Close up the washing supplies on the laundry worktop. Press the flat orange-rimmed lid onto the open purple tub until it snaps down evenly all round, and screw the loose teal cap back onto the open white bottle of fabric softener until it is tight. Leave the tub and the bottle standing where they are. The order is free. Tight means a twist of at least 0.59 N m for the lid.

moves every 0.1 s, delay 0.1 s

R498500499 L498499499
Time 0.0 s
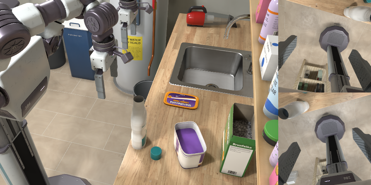C542 R469650422500600500473500404104e415582390 L484653499500600500473500404104e435584536

L500503501500500499500
L503510503499500498500e500502505
L507522508499500496500e497505512
L511532514498500493500e498511522
R498499500 L513540519498500491500
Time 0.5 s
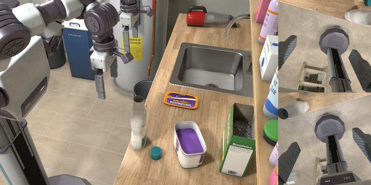C542 R469650422500600500473500404104e415582390 L487662502505600499473500404104e434587542

L514544522497500490500
L513546525497500490500
L512544526497500490500
L510542526497500490500
L509542527497500489500
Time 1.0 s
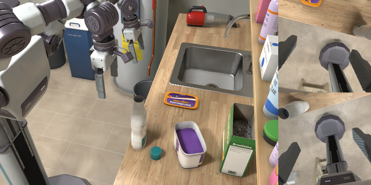C542 R469650423500600500473500404104e415582390 L494683514520598494473500404104e435599557

L508542528498500489500
L508541530498500490500
L508542531498500490500
L508541531497500490500
L508541530497499489500e481586530
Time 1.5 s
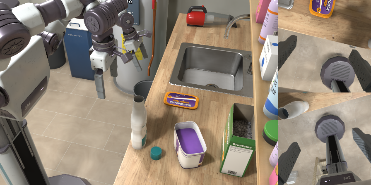C542 R469650422500600500473500404104e415582389 L499705529537592489473500404104e431624576

L509541529498499489500e479605523
L511543526498500490500e477602510
L512544525498500491500e473579502
L516543519499499491500e478550498
L520541511499499492500e488534495
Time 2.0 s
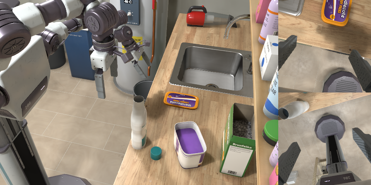C542 R469650422500600500473500404104e415582389 L506730543553583484473499404104e417675585

L525534496499499494500e506521492
L529526483e523518487
L531518473
L530510466501500501500
L525504467501500502500
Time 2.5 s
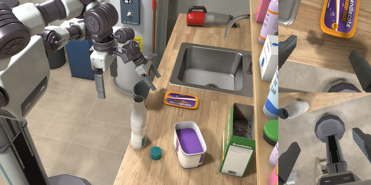C542 R469650422500600500473500404104e415582389 L521744534557581484474500404104e428687577

L517499474501500502500
L508498484
L502498493
hold
hold
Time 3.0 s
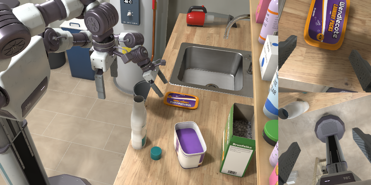C542 R469650422500600500473500404104e415582389 L526744527555582485474500404104e436692570

hold
hold
hold
L498498499
L497497499
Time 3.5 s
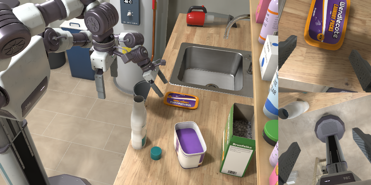C542 R469650422500600500473500404104e415582389 L526744527555582485474500404104e436692570

L497498500
hold
hold
hold
L500505499
L501513499
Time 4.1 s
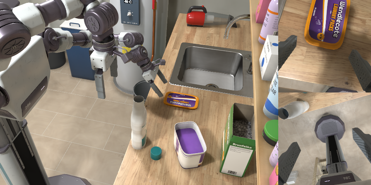C542 R469650422500600500473500404104e415582389 L526744527555582485474500404104e436692570

L502523498
L505527498
L507524497
L509516497
L508507497
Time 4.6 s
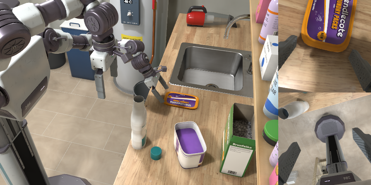C542 R469650422500600500473500404104e415582389 L528754526555582485474500404104e435698567

L505502497
L502499498
hold
L499498500
hold
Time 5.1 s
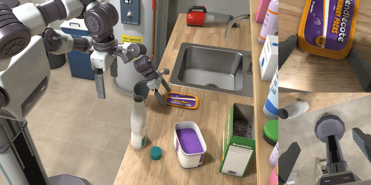C542 R469650422500600500473500404104e415582389 L531757525555582485474500404104e437700565

hold
L499499499500500500486
hold
hold
hold
hold
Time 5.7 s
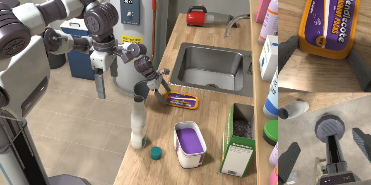C542 R469650422500600500473500404104e415582389 L531757525555582485474500404099e437700565

hold
L498497500
L498496500
L499490498
L500482496500502500500
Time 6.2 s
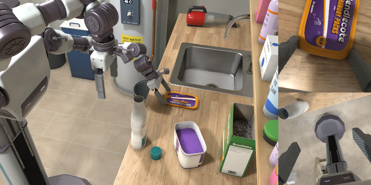C542 R469650422500600500473500404104e415582389 L531756526555582485474500404098e437699565

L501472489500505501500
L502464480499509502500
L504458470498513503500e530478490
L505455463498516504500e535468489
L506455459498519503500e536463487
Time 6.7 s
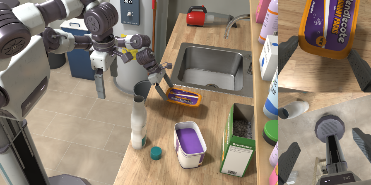C542 R469650422500600500473500404104e415582389 L533742518551583477462498407098e445693563

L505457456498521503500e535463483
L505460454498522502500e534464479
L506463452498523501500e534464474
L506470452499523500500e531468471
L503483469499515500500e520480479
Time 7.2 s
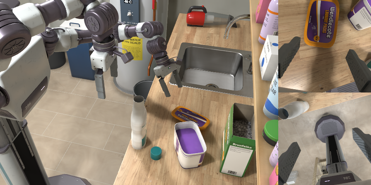C542 R469650422500600500473500404104e415582389 L537720493534584457429493430090e465671552

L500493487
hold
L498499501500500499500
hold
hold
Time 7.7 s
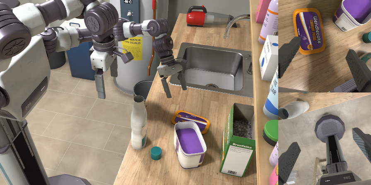C542 R469650422500600500473500404104e415582389 L538718488529584454423492437090e467669550

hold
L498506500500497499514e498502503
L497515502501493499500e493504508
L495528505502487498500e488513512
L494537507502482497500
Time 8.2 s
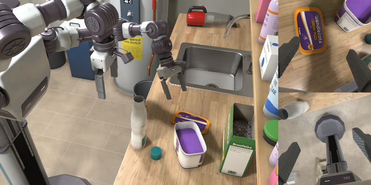C542 R469650422500600500473500404104e415582389 L538722489533584457427494432099e464671553

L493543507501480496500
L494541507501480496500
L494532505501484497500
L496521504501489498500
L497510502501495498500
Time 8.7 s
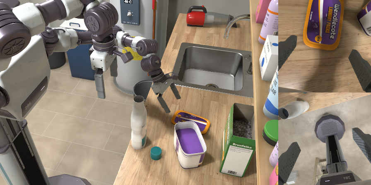C542 R469650422500600500473500404104e415582389 L535741492548582471450499414104e458681557

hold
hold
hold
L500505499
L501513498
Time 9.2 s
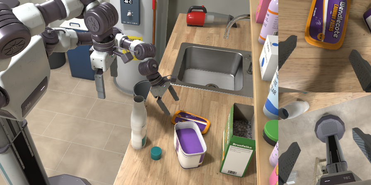C542 R469650422500600500473500404104e415582389 L535743493551582474454500411104e457683557

L502523498
L504527497
L506524496
L508516495500500500500
L507507495
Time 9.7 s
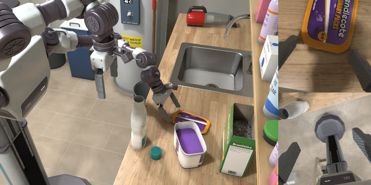C542 R469650422500600500473500404104e415582389 L538756492551582474453500412104e458689553

L505502496
hold
hold
hold
L499498499500500500486
hold
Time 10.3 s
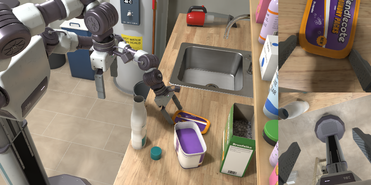C542 R469650422500600500473500404104e415582389 L540757491551582474453500412104e459689552

hold
hold
hold
L498499500
hold
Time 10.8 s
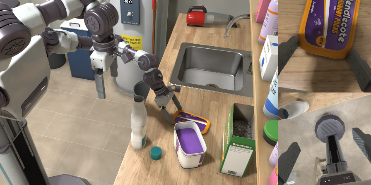C542 R469650422500600500473500404104e415582389 L540757490550582473453500412098e459689551

L498497500
L499495499
L499488499
L499483499
L499481500
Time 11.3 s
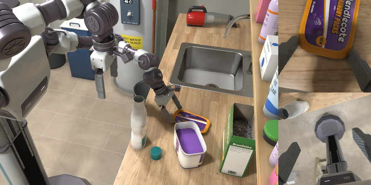C542 R469650422500600500473500404104e415582389 L540755491550582473453500412097e459689552

L498485499
L498491499
hold
hold
hold
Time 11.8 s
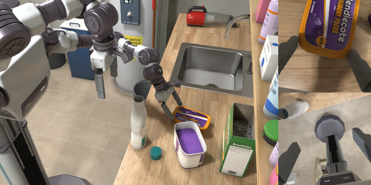C542 R469650422500600500473500404104e415582389 L540749491550582474453500412097e460686552

L499492499500500500490
L499484499
L499471499
L498462499
L499454498500501500500
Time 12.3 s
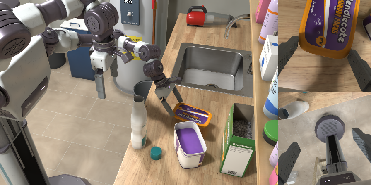C542 R469650422500600500473500404104e415582389 L540741490551582473453500412097e460684553

L499452496500503500500
L499449494500504500500e511472497
L499449494500505500500e511463498
L499447494500505500500e510456498
L499447493500505500500e509455496
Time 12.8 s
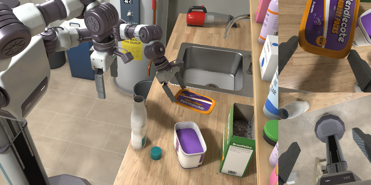C542 R469650422500600500473500404104e415582389 L540717489549582470448500414097e465670553

Re503501504 L499448490500507500500e507455494
L499451488500509500500e505457493
L500457484500512500500e506460488
L501466481500515500500e506467486
L501481478500518500500e507477484
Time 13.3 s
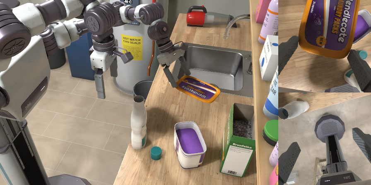C542 R469650422500600500473500404104e415582390 L541693483543582463435500424097e468648550

L501496477500519500500e508486483
L500512476500519499500
L500523476500519499500
L500535477500519500500
L500540477500519500500
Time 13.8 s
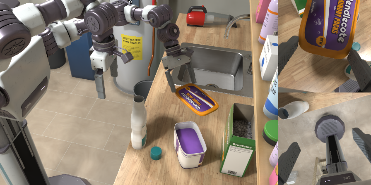C542 R469650422500600500473500404104e415582389 L542697471529582451414500450097e471643543

L499544478500519500500
L499545478500518499500
L499541479500515499500
L500535480500512499500
L500524482500508500500
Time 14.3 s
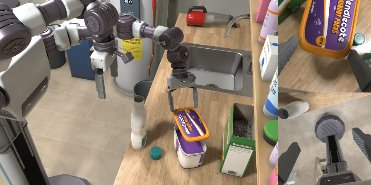C542 R469650422500600500473500404104e415582389 L543720460511582444402500480097e479654527

L501516484500504500500
L500509488
L499505492
L499501496
hold
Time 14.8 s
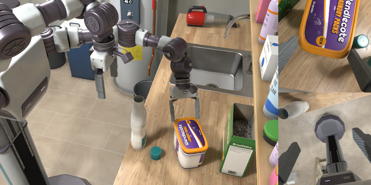C542 R469650422500600500473500404104e415582389 L544726454509582443401500484097e481656520

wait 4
L497498499
hold
hold
L497499499
hold
hold
hold
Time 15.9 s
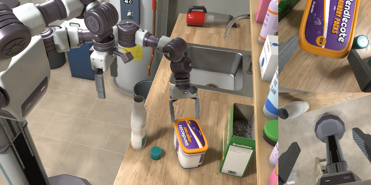C542 R469650422500600500473500404104e415582389 L544726454509582443401500484097e481656520

L497501498
L497503498
L497504498
L498504499
L498505499
L497505499
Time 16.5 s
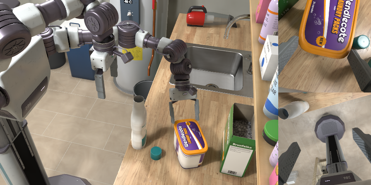C542 R469650422500600500473500404104e415582389 L544728454509582443401500484097e481658520

L497504499
L498502500
hold
hold
L498501500501499500500
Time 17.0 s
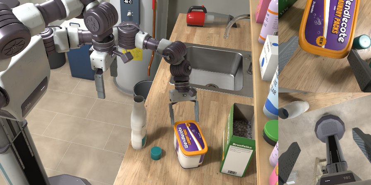C542 R469650422500600500473500404104e415582389 L543729454509582443401500484097e481658520

hold
hold
L498499499500500500500
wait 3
L498499499500500500510
L498500499
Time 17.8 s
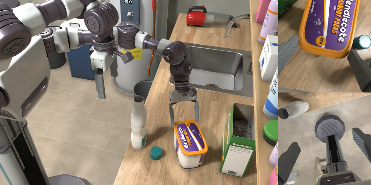C542 R469650422500600500473500404104e415582390 L543729454509582443401500483097e481658520

hold
L497500500
hold
L497495500
L498490500
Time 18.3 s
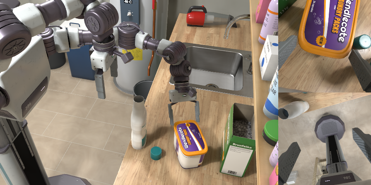C542 R469650422500600500473500404104e415582389 L543730454509582443401500483104e481659520

L499488495
L500489487
L501493475
L503497467
L504500462
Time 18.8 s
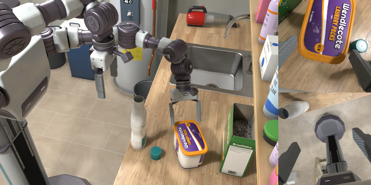C542 R469650422500600500473500404104e415582389 L544725449509582443401500483104e481656516

L504500462
L502500468501500499500
L501499476
L499498487
L498499495
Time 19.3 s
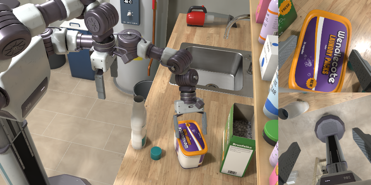C542 R469650422500600500473500404104e415582390 L547726431509582444401500484104e482656495

hold
hold
hold
hold
hold
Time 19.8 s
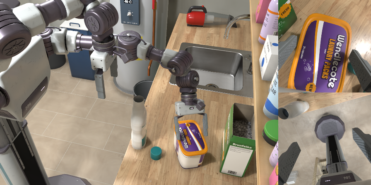C542 R469650422500600500473500404104e415582390 L548726431510582444401500483104e482656494

L496499501
L495500501
hold
hold
hold
L497499500500500500462
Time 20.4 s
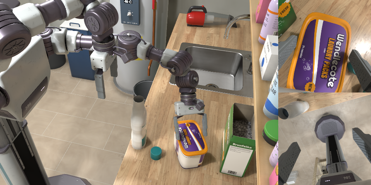C542 R469650422500600500473500404104e415582390 L547726431510582444401500483104e482656496

L497500500
L497502500
L497504499
L496505499
L496505500
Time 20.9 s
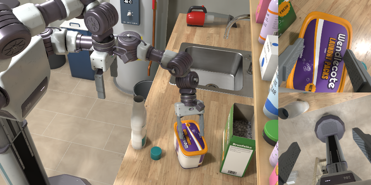C542 R469650422500600500473500404104e415582390 L547727431509582444401500484073e482657495

L497506501
L497506500
L497507500
L497510500
L497512500
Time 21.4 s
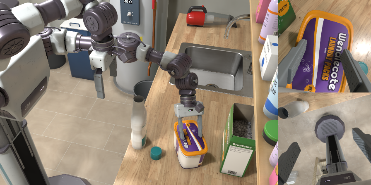C542 R469650422500600500473500404104e415582390 L547729431510582443401500484066e482658494

L497514500
L497517500
L497519500
L497521499
L497523499
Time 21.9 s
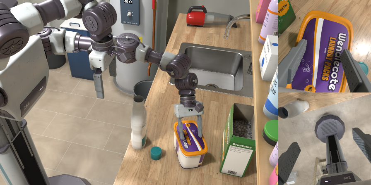C542 R468650422500600500473500404104e416582390 L547729431510581442401500484065e482659493

L497525499
L501501499500500500500
hold
hold
L497502500
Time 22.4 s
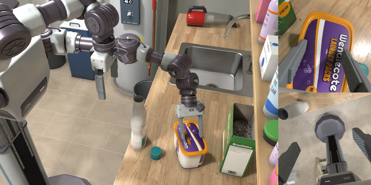C542 R470651422499600500473500404104e416582390 L548729430510580441401500484065e482659494

hold
L495502501501500500500
R500503499500498500466 L496500501501500500524
R504510499501494499500e504503496 L496495501
R509521500502488498500e507506489 L495490505500500500500
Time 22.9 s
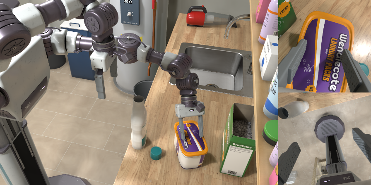C542 R470652422500600500477500403099e416582389 L548728431510581442401500484072e482658494

R514532501503480497500e515513483 L491485513497501501500
R518542501504474496500e524523479 L486486524494502502500
R521547502505471496500 L481492537492503502500
R523549503505470495500 L477497545490504502500
R523549503505470495500 L474498549488505502500
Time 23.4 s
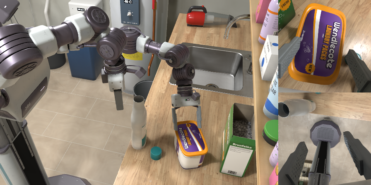C542 R479670423504600507516507401070e423589381 L543723442507576435401497486089e482659511

R522548502504470495500 L470498548487505502500
R522548501504470495500 L466498545486504501500
R522549501505469494500 L462497541485504500500
R521549501505469495500e523532500 L457497536485505500500
R521548500505470495500e522532505 L453498529485505499500
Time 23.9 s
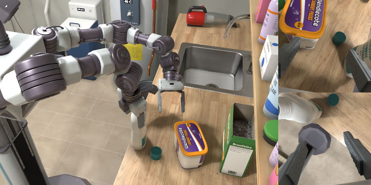C542 R492698425505598519569511428070e437608376 L525723467500556417400494496089e466670550

R522548501505470495500e522534509 L448499521484505498500
R522548501505470494500e523540509 L445500512485505498500
R522549501504469494500e524548510 L444500505487505497500
R521549500504469495500e523554513 L451500500489504497500
R521549500504469495500e521555520 L463500498492503498500
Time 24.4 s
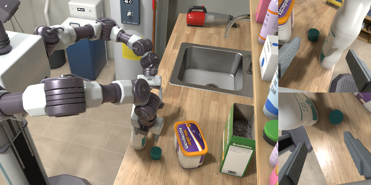C542 R504723426499596528597508475070e448629380 L499723473496536407400499504089e446676570

R521548500505470495500e518556529 L478499497495502499500
R520546500504472495500e515558536 L490499498
R517540500504476496500e510553538 L496499499
R511528501503482496500e505541531
R506515500501488497500e501528523
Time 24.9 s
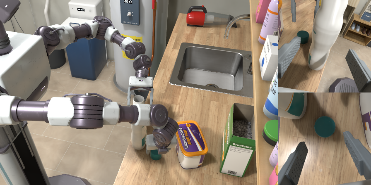C542 R513744426491594533598503518070e454650393 L494723472495532405400500506089e443677572

R501505499e501515513
R498500499e499508507
hold
hold
hold
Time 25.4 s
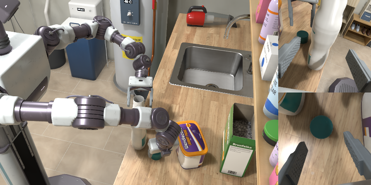C542 R514747426491594533597501525070e455656397 L494723472494532405400500506089e443677572

hold
R497498499
R495497499 L500499499
hold
hold
hold
